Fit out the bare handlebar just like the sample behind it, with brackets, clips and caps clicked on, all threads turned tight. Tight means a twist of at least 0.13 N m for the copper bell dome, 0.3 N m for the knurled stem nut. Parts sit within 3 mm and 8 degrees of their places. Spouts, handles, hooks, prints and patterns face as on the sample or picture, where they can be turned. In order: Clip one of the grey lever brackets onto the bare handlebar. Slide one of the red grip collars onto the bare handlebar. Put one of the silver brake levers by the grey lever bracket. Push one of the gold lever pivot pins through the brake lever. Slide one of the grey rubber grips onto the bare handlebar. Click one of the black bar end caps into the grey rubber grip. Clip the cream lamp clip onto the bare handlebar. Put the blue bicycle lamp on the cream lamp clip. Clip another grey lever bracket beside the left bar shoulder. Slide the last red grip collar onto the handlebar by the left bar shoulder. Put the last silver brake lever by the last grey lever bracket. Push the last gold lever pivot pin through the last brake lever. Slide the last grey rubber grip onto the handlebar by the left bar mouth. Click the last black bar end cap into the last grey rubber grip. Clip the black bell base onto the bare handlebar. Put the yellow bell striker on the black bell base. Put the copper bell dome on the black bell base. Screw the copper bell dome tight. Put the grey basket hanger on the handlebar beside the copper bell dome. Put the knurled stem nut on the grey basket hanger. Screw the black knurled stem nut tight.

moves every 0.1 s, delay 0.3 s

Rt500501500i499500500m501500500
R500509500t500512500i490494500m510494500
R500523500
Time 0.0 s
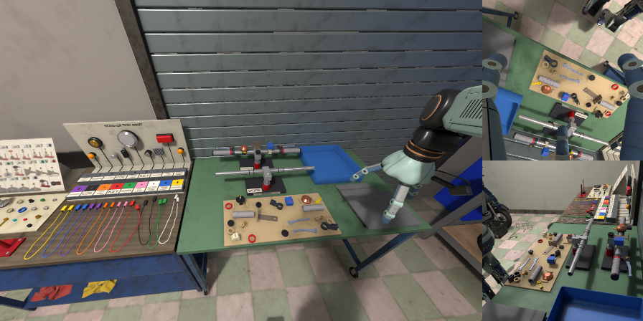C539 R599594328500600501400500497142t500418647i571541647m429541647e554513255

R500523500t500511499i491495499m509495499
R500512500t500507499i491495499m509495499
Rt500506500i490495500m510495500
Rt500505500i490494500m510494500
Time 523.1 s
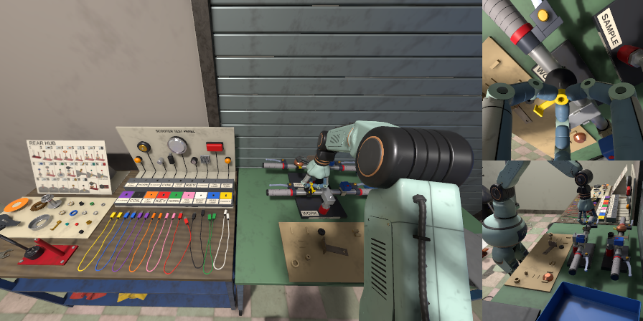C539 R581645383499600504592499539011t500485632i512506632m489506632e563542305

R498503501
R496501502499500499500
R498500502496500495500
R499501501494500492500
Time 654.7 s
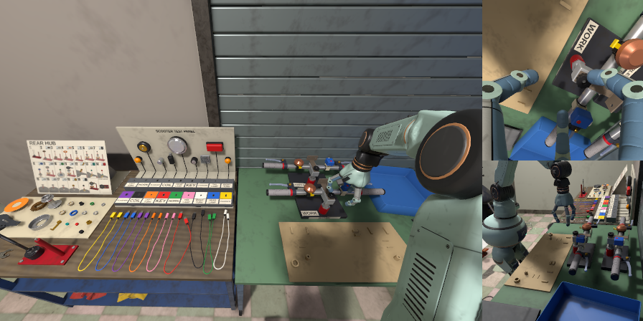C539 R602630358500600501503499600070t500457646i538522646m463521645e568529288

hold
R516499509501500500500
R534499519503500500500
R546500526505500500500
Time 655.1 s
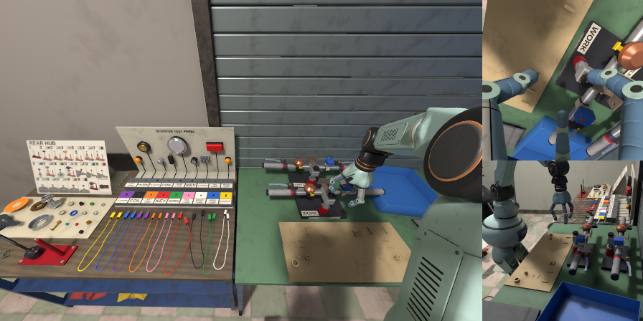C539 R602629356500600500503500600070t500457646i538522646m463522645e568527286

R552500529507500500500
R554500530508500500500
R554500531508500500500
R555500531508500500500
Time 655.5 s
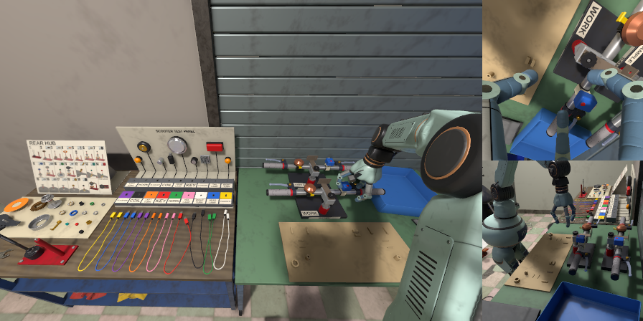C539 R614628363500600504503496600070t500457646i538522646m463522645e574532291

R553500530508500500500
R545499526506500499500
R535500520504500499500
R519500512
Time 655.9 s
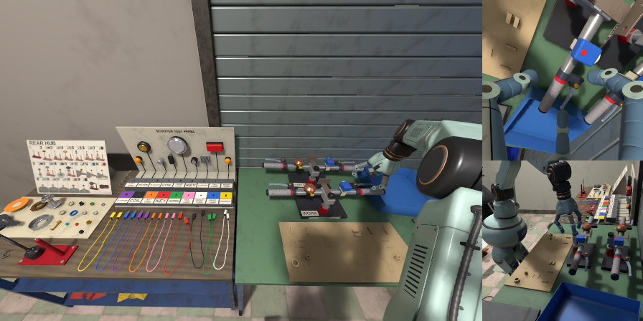C539 R635628375499599513503487599070t500457646i538522646m463522645e589546299

R506500504
hold
hold
hold
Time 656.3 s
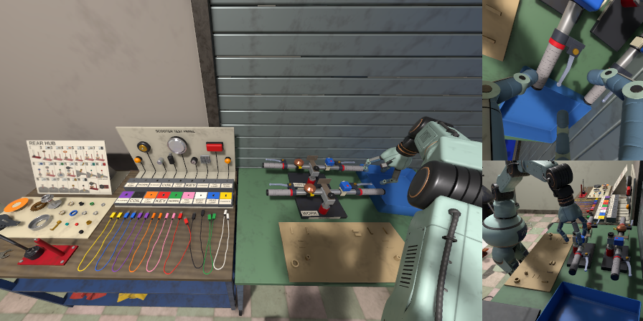C539 R652628385499598520502480598070t500457646i538522646m463522645e599562304

hold
hold
hold
hold
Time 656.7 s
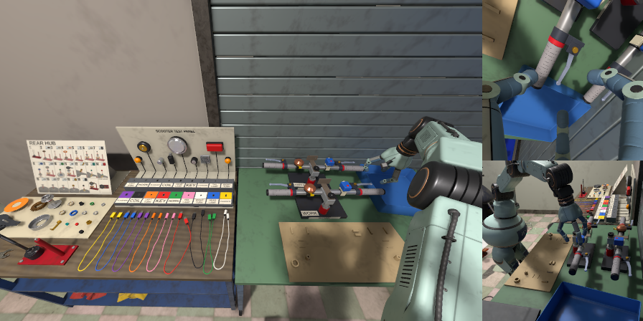C539 R653628385499598520502480598070t500457646i538522646m463522645e599562304

hold
hold
hold
hold
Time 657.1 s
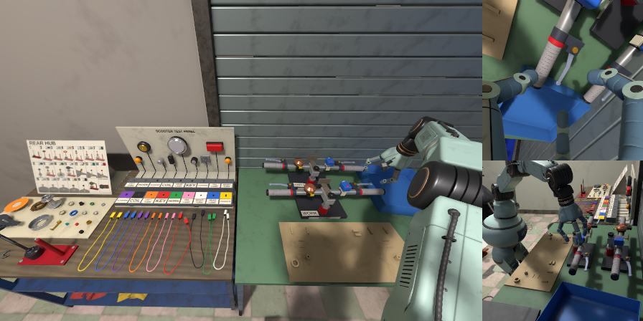C539 R653628385499598520502480598070t500457646i538522646m463522645e599562304

hold
hold
hold
hold
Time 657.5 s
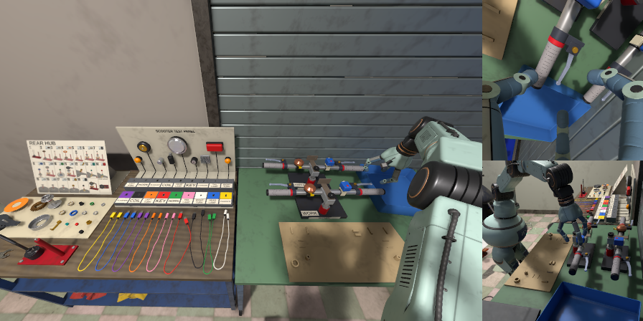C539 R653628385499598520502480598070t500457646i538522646m463522645e599562304

done
